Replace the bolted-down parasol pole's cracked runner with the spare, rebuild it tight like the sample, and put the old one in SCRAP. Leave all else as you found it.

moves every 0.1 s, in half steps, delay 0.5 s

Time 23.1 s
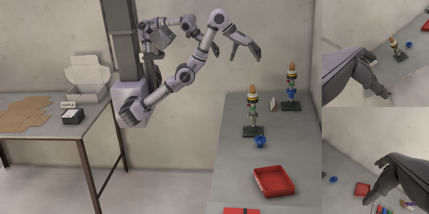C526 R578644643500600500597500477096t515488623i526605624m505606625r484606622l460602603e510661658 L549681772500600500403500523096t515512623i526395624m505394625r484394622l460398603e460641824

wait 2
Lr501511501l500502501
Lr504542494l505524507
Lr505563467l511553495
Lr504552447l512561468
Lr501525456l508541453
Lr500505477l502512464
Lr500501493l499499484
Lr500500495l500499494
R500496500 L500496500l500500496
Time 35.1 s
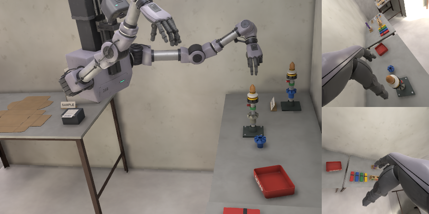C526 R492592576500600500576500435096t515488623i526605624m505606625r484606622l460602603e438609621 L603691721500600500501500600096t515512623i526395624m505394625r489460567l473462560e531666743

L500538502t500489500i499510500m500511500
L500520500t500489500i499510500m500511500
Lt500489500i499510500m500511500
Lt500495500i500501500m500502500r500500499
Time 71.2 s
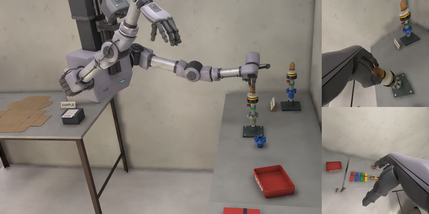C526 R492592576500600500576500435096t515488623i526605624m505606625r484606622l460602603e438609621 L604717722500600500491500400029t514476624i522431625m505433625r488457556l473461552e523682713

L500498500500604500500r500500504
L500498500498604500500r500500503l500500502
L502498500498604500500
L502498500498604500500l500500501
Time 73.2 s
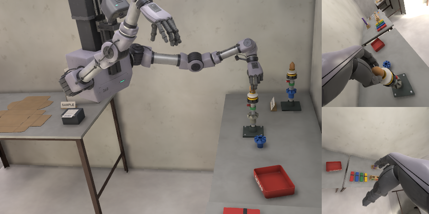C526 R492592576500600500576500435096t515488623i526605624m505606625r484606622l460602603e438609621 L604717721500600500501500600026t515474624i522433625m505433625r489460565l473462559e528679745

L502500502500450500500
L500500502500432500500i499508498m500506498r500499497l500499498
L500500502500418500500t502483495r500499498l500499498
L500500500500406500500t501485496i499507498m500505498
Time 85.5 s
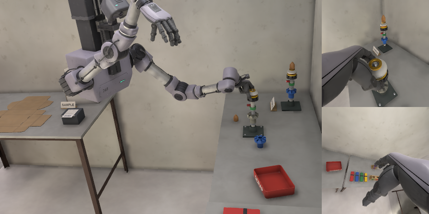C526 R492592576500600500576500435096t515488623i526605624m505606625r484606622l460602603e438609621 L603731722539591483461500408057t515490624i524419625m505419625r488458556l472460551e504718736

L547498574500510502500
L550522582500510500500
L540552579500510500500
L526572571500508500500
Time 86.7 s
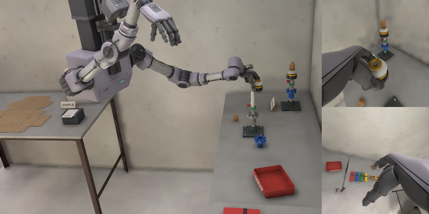C526 R492592576500600500576500435096t515488623i526605624m505606625r484606622l460602603e438609621 L617733750534591478447500415057t515491624i524419625m505419625r488458556l472460551e509709760

L490602516500512500500
L494594511500512500500
L497576507502510498500
L499554504502508498500
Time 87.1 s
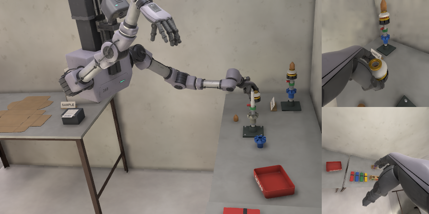C526 R492592576500600500576500435096t515488623i526605624m505606625r484606622l460602603e438609621 L615755758532592476441500419057t515490624i524419625m505419625r488458556l472460551e504713765

L500526502500504500500
hold
hold
hold
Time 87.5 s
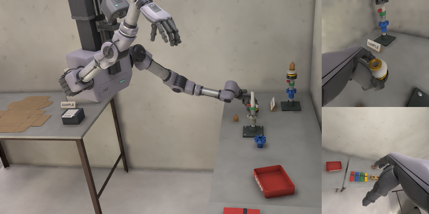C526 R492592576500600500576500435096t515488623i526605624m505606625r484606622l460602603e438609621 L613776762529592473434499425057t515490624i524419625m505419625r488458556l472460551e502717761

L500510500
L502518500498500500500t501488499i500506499m500505499r500499500
L500520500t500496500i500502500m500502500
L500512500t500501500i500499500m500499500r500501500
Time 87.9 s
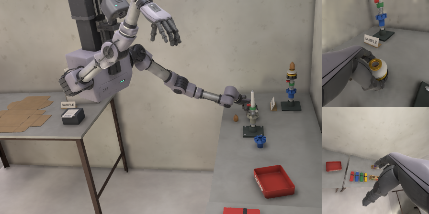C526 R492592576500600500576500435096t515488623i526605624m505606625r484606622l460602603e438609621 L613784762529592472431500427057t515490624i524419625m505419625r488458556l472460551e503717757

L500508500r500501500
Lt500501500i500499500m500499500
Li500499500m500499500
Lt500503500i500497500m500497500
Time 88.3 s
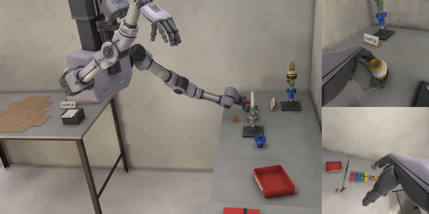C526 R492592576500600500576500435096t515488623i526605624m505606625r484606622l460602603e438609621 L613786762529592472431499427057t515491624i524419625m505419625r488458556l472460551e504716755

Lt501506500i501493500m500493500r500501503l500501502
Lt501508500i501490500m500490500r500501505l500501504
Li501491500m500491500r500502506l500501504
Lt500503500r500501506l500501505
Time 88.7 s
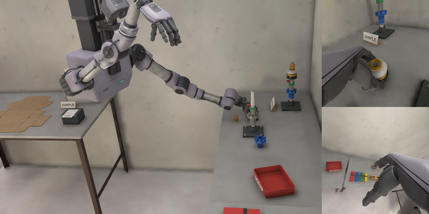C526 R492592576500600500576500435096t515488623i526605624m505606625r484606622l460602603e438609621 L613787762529591472431499427060t514493624i524418625m505417625r488458556l472460551e505716753

L496494503r500500505l500501504
L491476505504502501500l500501504
L481454509508502503500r500500502
L469430509509500507500
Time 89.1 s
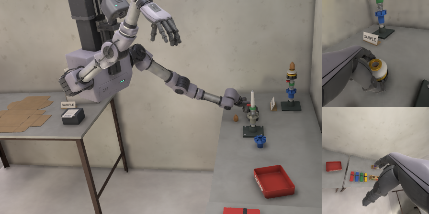C526 R492592576500600500576500435096t515488623i526605624m505606625r484606622l460602603e438609621 L613788762529591472431499427075t515499625i525409625m505409625r489459559l473461553e505716753

L460416504507500507500
L455408496505498507500
L452410489503494508500t500498500i500503500m500503500
L451410481503490508500t500494500i499507500m500506500
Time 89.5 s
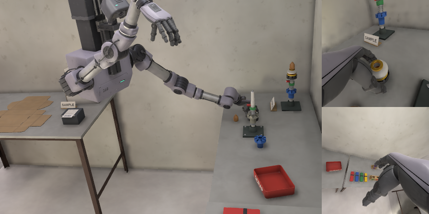C526 R492592576500600500576500435096t515488623i526605624m505606625r484606622l460602603e438609621 L612784763528592473431500428080t515501624i525406625m505406625r489460565l473462558e503717757

L449410469503488508500t500491500i499510500m500509500
L451420457503484506500t500489500i499511500m500511500
L456428444503480506500t500489500i499511500m500511500
L463442427503478506500t500489500i499511500m500511500
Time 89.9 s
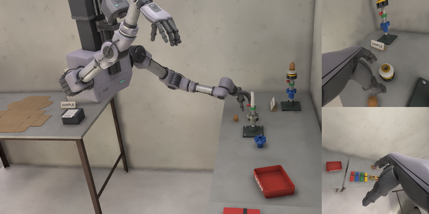C526 R492592576500600500576500435096t515488623i526605624m505606625r484606622l460602603e438609621 L603766763524595479432501426080t515501624i525406625m505406625r489460566l473462559e495716775

L473456413501474504500t500490500i499511500m500511500
L488474401500470502500t500490500i499510500m500511500
L505488396500468502500t500491500i500505500m500505500
L524494402500468502500t500497500i500504500m500504500
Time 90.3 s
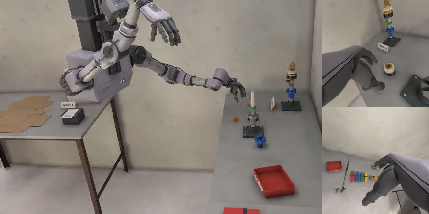C526 R492592576500600500576500435096t515488623i526605624m505606625r484606622l460602603e438609621 L592748756523596484440501420059t515491625i524417625m505416625r489460566l473462559e494711784

L537492422500472500500t500496500m500502500
L540486452500478500500t500497499i500503499m500503499
L531484477500486500500t500499500i500501500m500501500
L515492494t500499500
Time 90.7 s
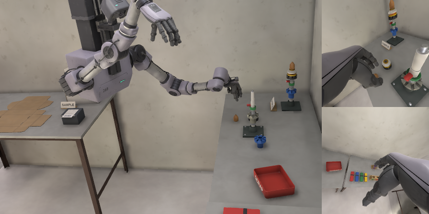C526 R492592576500600500576500435096t515488623i526605624m505606625r484606622l460602603e438609621 L587740738524597489458500409034t515479625i523430625m505430626r489460566l473462559e496721761

L504498499500498498500
Li500499500
L500500500
L502506500
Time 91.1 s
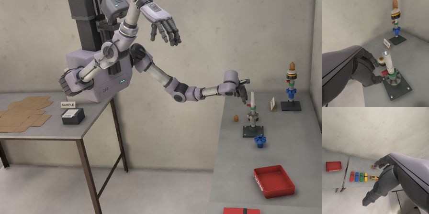C526 R492592576500600500576500435096t515488623i526605624m505606625r484606622l460602603e438609621 L594738724524597494475500403026t515474624i522434625m505433625r489460566l473462559e503718732

L506516499
L510524499
L510526499
L510524499t500497500i500503500m500503500
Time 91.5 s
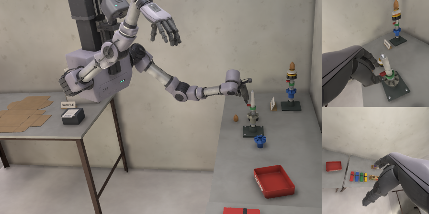C526 R492592576500600500576500435096t515488623i526605624m505606625r484606622l460602603e438609621 L596737723525597494477500403026t515474624i522433625m505432625r489460566l473462559e505716730

L508518499t500495500i500505500m500505500
L506510497t500495500m500505500
L502504498t500495500i500505500m500506500
L500502500t500495500i500505500m500506500
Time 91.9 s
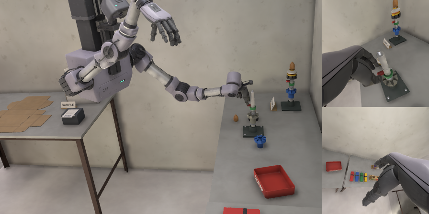C526 R492592576500600500576500435096t515488623i526605624m505606625r484606622l460602603e438609621 L597741723525597494477500403026t515474624i522432625m505432625r489460566l473462559e505716729

Lt500496500i500505500m500506500
Li500505500m500506500
Lt500500499i499505500m500500499
Lt500494498i500501499m500503498
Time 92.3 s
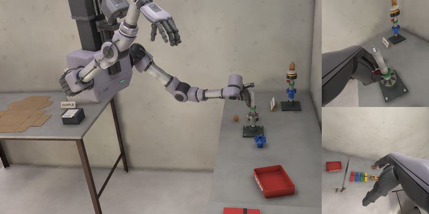C526 R492592576500600500576500435096t515488623i526605624m505606625r484606622l460602603e438609621 L598744723525597494477500403017t515469625i522437625m505437626r489460566l473462559e505716728

Lt501489497i500502499m500504498r500499498l500500498
Lr500500497
Lt501491498i500503499l500500497
Lm500505498r500500497
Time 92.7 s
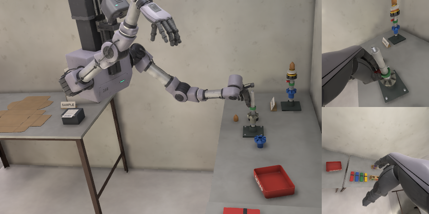C526 R492592576500600500576500435096t515488623i526605624m505606625r484606622l460602603e438609621 L598744723525597494477500403011t515468625i521442626m505442627r489460566l473462559e505716728

L494500501t500493498i500504498r500500497l500500498
L482500505
L469500509i500503499r500500497l500500498
L463500509
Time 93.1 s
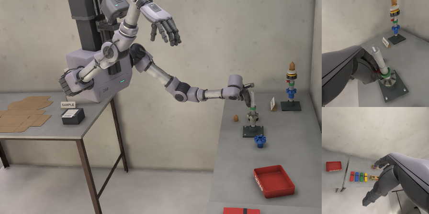C526 R492592576500600500576500435096t515488623i526605624m505606625r484606622l460602603e438609621 L598744723525597494477500403009t515466624i521441626m505441626r489460564l473462557e505716728

L462506505502500502500
L463516495503500504500t501492498r500499499l500499498
L464532477501500506500
L466554458501498508500
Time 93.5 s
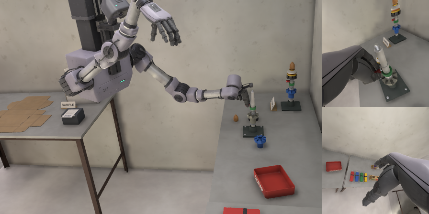C526 R492592576500600500576500435096t515488623i526605624m505606625r484606622l460602603e438609621 L596744723525597494477500403009t515466625i521442625m505442626r489460560l473462555e504717730

L466570444501498508500r500499499l500499499
L467576440501500508500
L469578440501500506500
L471580438501500506500
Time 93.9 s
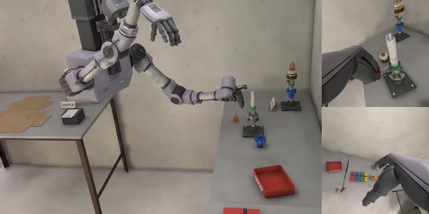C526 R492592576500600500576500435096t515488623i526605624m505606625r484606622l460602603e438609621 L588747724524597495477501403009t515466624i521442625m505442626r488459558l473462553e499722733

L471580438501500506500
L471578441501500506500
L475570451501500506500
L483554464501502506500
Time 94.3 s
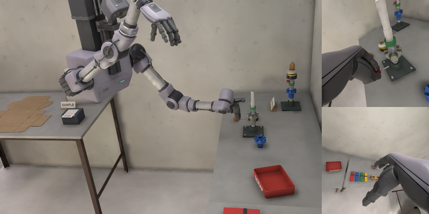C526 R492592576500600500576500435096t515488623i526605624m505606625r484606622l460602603e438609621 L580762712518598496478500403009t515466625i521442625m505442626r488458557l472460552e493725724

L491536479
L497514492500500502500
L500504500
hold
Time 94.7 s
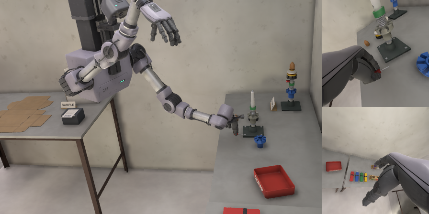C526 R492592576500600500576500435096t515488623i526605624m505606625r484606622l460602603e438609621 L574779699514599497478500402009t515466625i521442625m505442626r488458557l472460552e489725714

hold
hold
L500508500500500498500
L500516502t500494498i500502499m500504498
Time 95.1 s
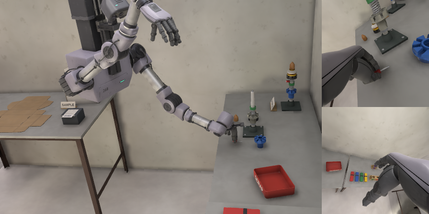C526 R492592576500600500576500435096t515488623i526605624m505606625r484606622l460602603e438609621 L572785695511599498477500403009t515466625i521442625m505442626r488458557l472460552e489722708

L498518500500500498500t500498500i500501500m500501500
L500512500t500501500i500499500m500499500
L500506500
Lt500501500i500499500m500499500
Li500498500m500499500
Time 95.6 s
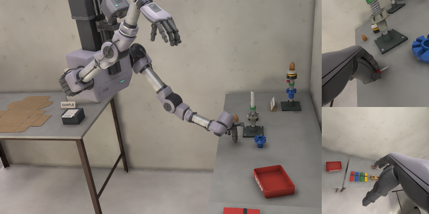C526 R492592576500600500576500435096t515488623i526605624m505606625r484606622l460602603e438609621 L572786695512599498477500403009t515466625i521442625m505442626r488458557l472460552e489722708

Lt500503500i500497500m500497500
Lt500506499i501493500m500493499r500501503l500501502
Lm500493499r500501505l500501504
Lt500504500r500502506l500501505
